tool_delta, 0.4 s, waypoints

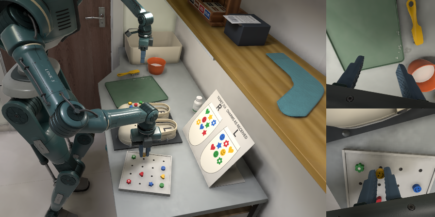R 10 822 762, 0 100 0, 97 0 24, 14. L -35 688 1319, 0 100 1, 3 -1 100, 60. Base. Camera 868, 6 61 79, 99 -10 0

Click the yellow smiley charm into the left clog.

R500500458500501562486 L500500500
